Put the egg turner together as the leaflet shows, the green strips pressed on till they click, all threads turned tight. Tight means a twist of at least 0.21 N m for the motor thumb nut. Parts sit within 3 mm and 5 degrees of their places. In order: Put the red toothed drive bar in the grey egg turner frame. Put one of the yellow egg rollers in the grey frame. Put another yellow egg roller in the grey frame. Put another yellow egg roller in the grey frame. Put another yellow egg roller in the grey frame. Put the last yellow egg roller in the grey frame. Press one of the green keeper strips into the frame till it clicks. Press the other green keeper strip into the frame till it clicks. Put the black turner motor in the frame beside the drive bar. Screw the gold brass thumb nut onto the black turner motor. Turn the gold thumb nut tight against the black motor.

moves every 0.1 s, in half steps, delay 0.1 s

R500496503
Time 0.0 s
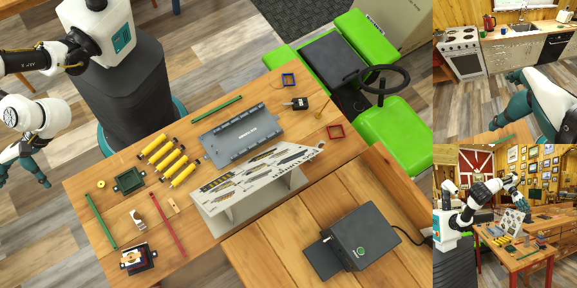C569 R383723304499581441400500502096t515488623i521606624m504606625r487607622l472604602e344696373

Rm500498500
Ri498500500m500481499r500489501l500498501
Ri496500500m500456485r500458494l502476507
Ri495500500m502444462r502436467l506446496
Rm502458456r503448447l507438468
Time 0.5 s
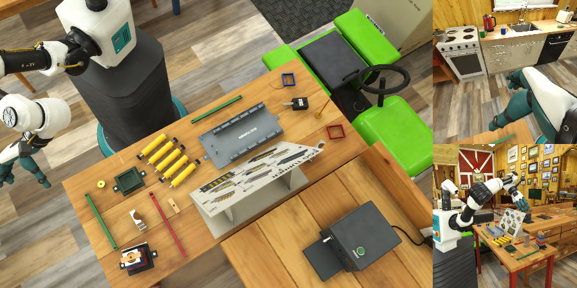C569 R383723304499581441400500502076t515488623i517605624m505553600r488551604l476564606e344696373

Ri498500500m502481468r502475456l504461454
Rl502488463
Rm500499494l500501483
Rm500500495r500501495l501501494
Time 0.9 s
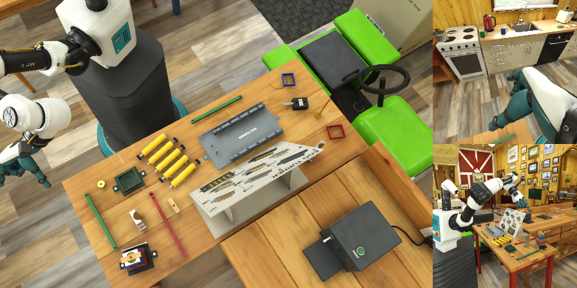C569 R383723304499581441400500502071t515488623i516605624m506543578r490539571l479539562e344696373

R503498502
R504500501r500500498
R507502497500496497500r500500499
R512504494499494494500
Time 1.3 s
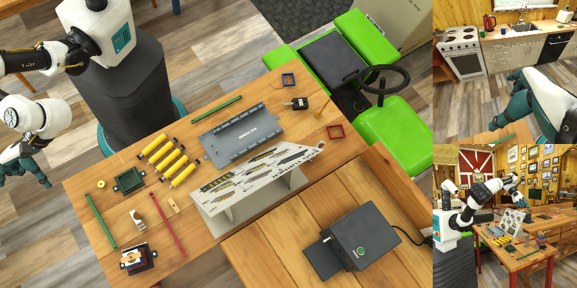C569 R384724304500581441400501501072t515488623i516605624m506543574r490539567l479539560e344696372

R517508490499492492500r500501499
R522512486500492490500
R526516484499490487500
R530518482499488484500
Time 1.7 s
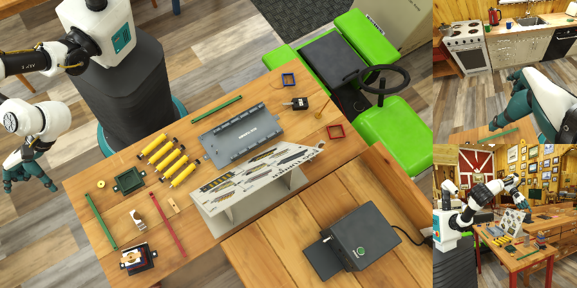C569 R388727301510580441400508495072t515488623i516605624m506543574r490540566l479539560e344698370

R534520480497486483500
R539520476498484482500
R546522476498482479500
R550524477498482474500
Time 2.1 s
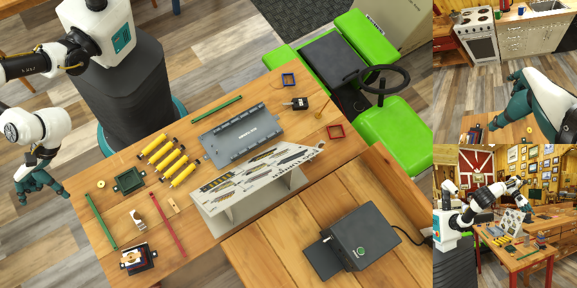C569 R398733295530576442405524482072t515488623i516605624m506543574r490540566l479539560e343702367

R556524478498480472500
R559522478497480469500
R564520479497480466500
R568518479496480463500
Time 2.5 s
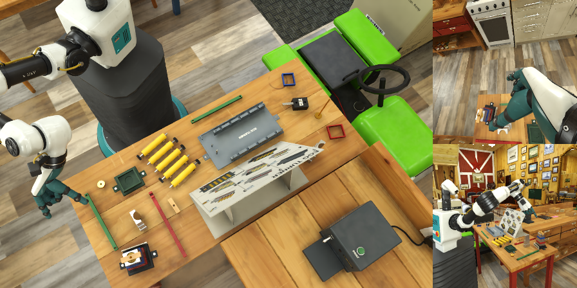C569 R412738290554566448416544469072t515488623i516605624m506543574r490540566l479539560e342708362

R574516481497480462500
R577512483498480457500
R578508486498480454500
R578502489497482452500
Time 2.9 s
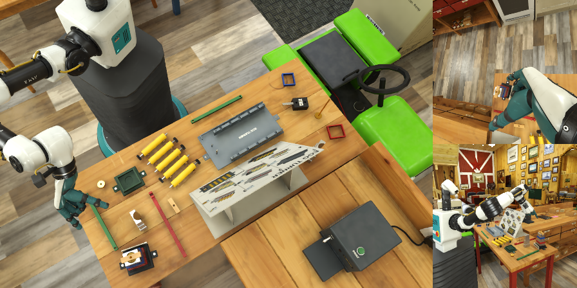C569 R427740287576548455435564459072t515488623i516605624m506543574r490540566l479539560e342716357

R577494490497484449500
R572488491498484447500
R568480494498486443500
R563474493498488440500
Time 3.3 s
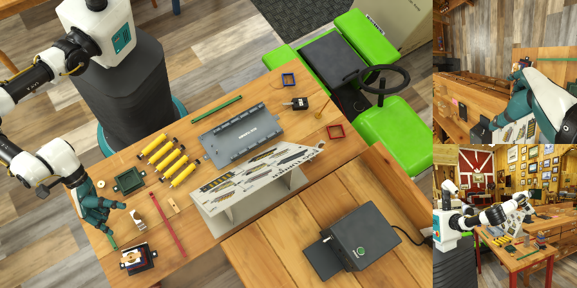C569 R443737285592514464469583453072t515488623i516605624m506543574r490540566l479539560e342727353

R556468493498490440500
R547464492500492437500
R537460489500496437500
R526456487502498433500
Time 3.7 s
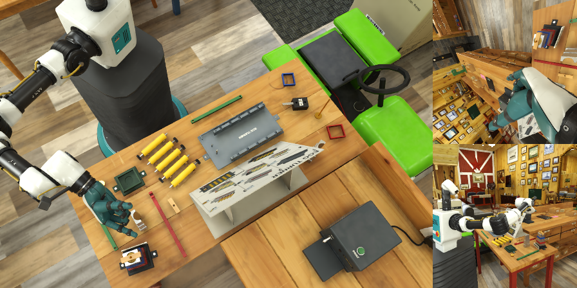C569 R453729282591472469511587452072t515488623i516605624m506543574r490540566l479539560e343740349

R513456485502500433500e510572485
R500458483504502432500e518578488
R488460479504506432500
R473464476505510430500
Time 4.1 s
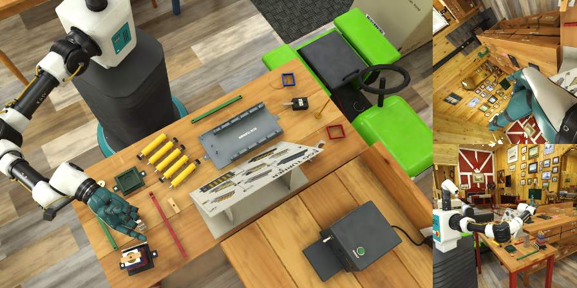C569 R451718277562430465554571454072t515488623i516605624m506543574r490540566l479539560e346753346

R459464474506512429500
R445468471509514428500
R432470472513516426500
R417476469516518421500
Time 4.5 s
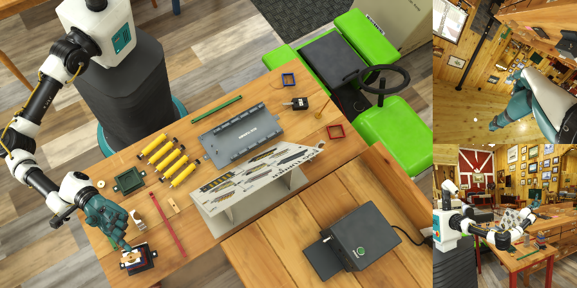C569 R436712269515412454579539452072t515488623i516606624m506543574r490540566l479539560e350767346

R408486468517520419500
R400502465518522418500
R397522465520524419500
R399542466523524421500
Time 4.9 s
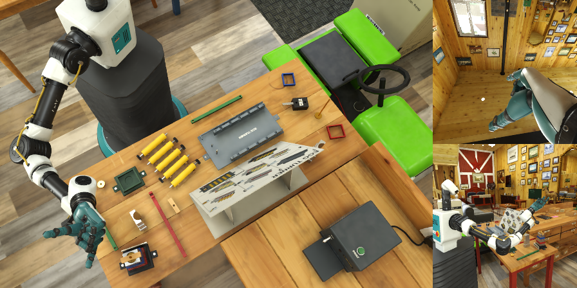C569 R413715260458428444581499441072t515488623i516606624m506543574r490540566l479539560e358779347

R407558472526524423500
R417574479530526426500
R430590485533526428500
R444600493535526432500
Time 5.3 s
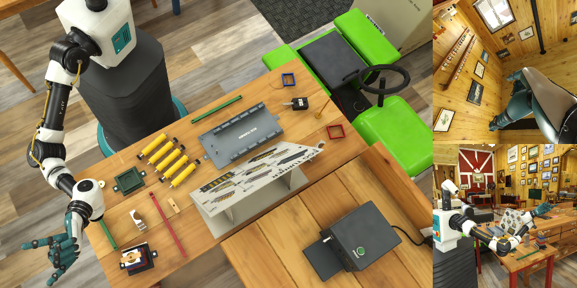C569 R395734255422474444562476425072t515488623i516606624m506543574r490540566l479539560e367788347

R461606500537524433500
R482610509538522434500
R505616518542520436500
R534620524544518433500
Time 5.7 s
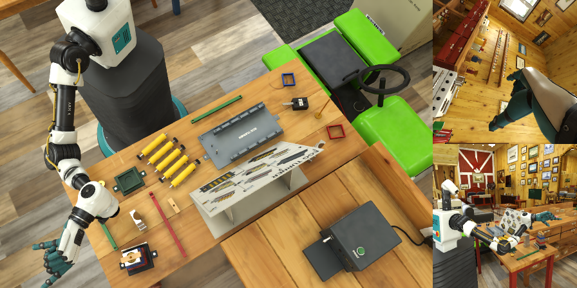C569 R393761257414528457537477410072t515488623i516605624m506543574r490540566l479539560e379793349

R565618528541514431500
R594602529531510431500
R610578528521506434500
R618556526515504440500
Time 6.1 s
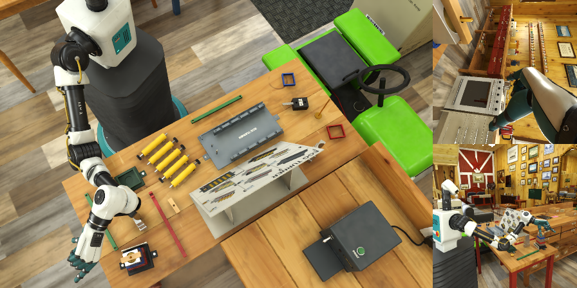C569 R411782263434569472523483404072t515488623i516606624m506543574r490540566l479539560e397796351

R618540526512504445500
R619528529509504448500
R616518529509504452500
R609512532508504457500
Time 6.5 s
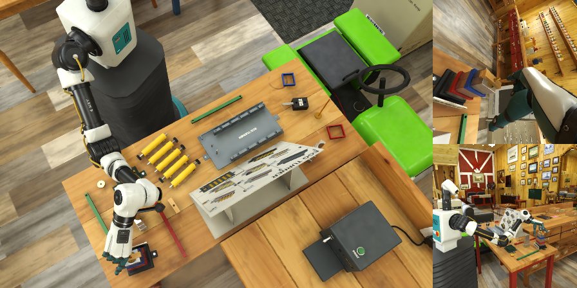C569 R441791270467593481512484402072t515488623i516606624m506543574r490540566l479539560e412795355

R602506532507506461500
R594500533510504465500
R588494534510504468500
R575492533508504474500
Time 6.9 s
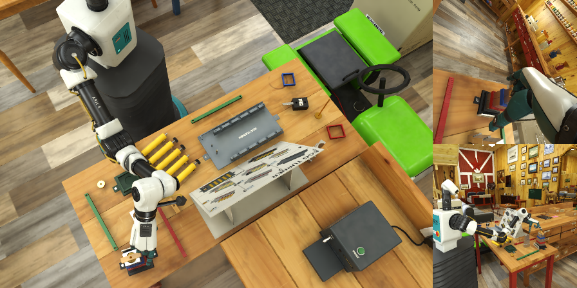C569 R461792277491599489505489401072t515488623i516606624m506543574r490540566l479539560e424792359

R569490531507502476500
R558490528506502480500
R549490524505502482500
R541492521505502486500
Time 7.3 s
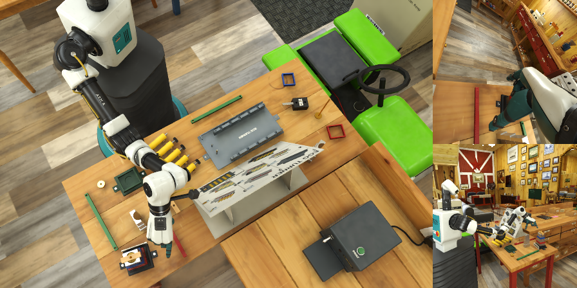C569 R474791282504600493503493400072t515488623i516606624m506543574r490540566l479539560e430790362

R530492516504500491500
R520492514502500494500
R510494510501500496500
hold
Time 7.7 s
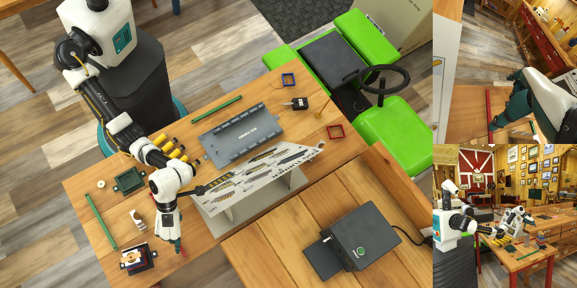C569 R478791284508600495502495400072t515488623i516606624m506543574r490540566l479539560e433789363

hold
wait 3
R497492505
hold
hold
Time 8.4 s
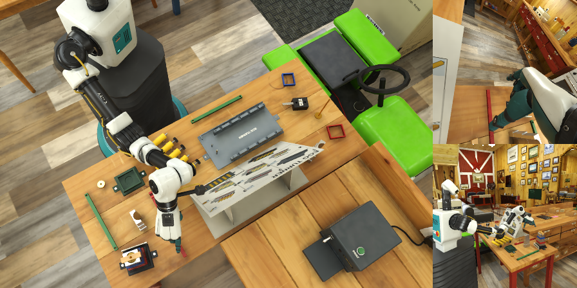C569 R478790284508600495502495400072t515488623i516606624m506543574r490540566l479539560e433789363

hold
B500502499
B498508497
B496518494
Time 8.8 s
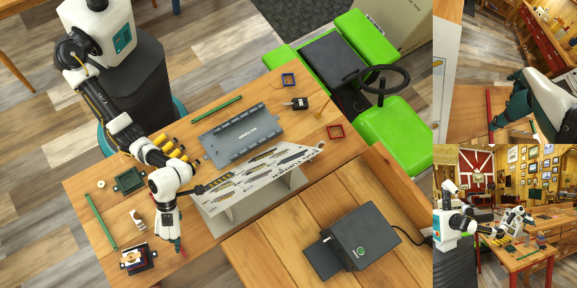C569 R477791285508600495502495400072t515488623i516606624m506543574r490540566l479539560e433789365

B494528490
B492537486
B490545483
R499496504 B489552481
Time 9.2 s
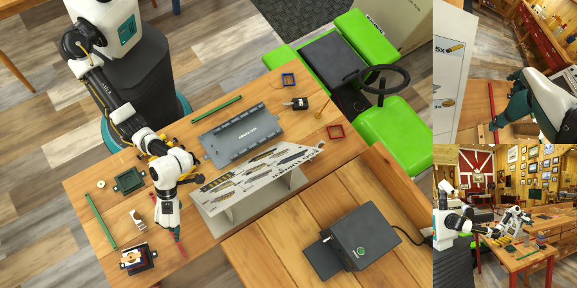C569 R476790299508600494497495400072t515488623i516606624m506543574r490540566l479539560e435789378

B488558479
B487562478
B487562477
B487563477
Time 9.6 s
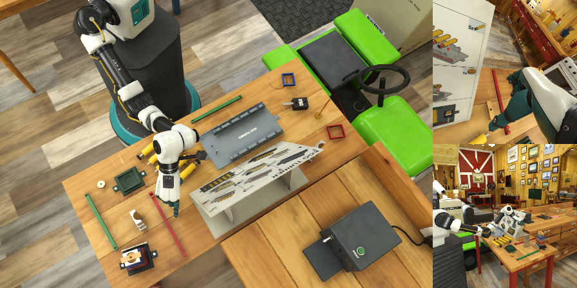C569 R476790320508600494491495401072t515488623i516606624m506543574r490540566l479539560e440789400

B487562477
B488559478
B489555480
B490549482
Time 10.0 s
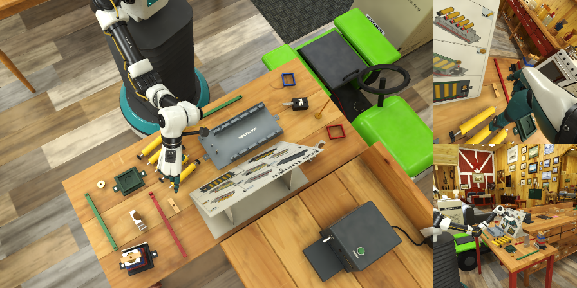C569 R477790336507600493485495401072t515488623i516606624m506543574r490540566l479539560e446789422

B491540485
B493532488
B495523492
B497513495
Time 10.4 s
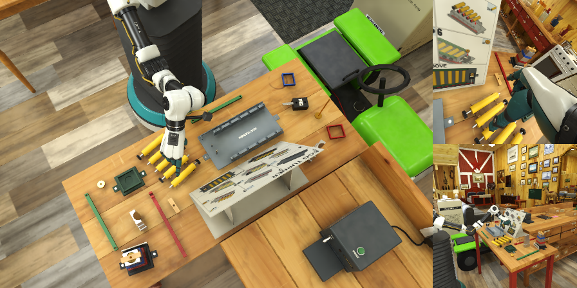C569 R478790348507600493481494402072t515488623i516606624m506543574r490540566l479539560e450789434

hold
hold
hold
hold
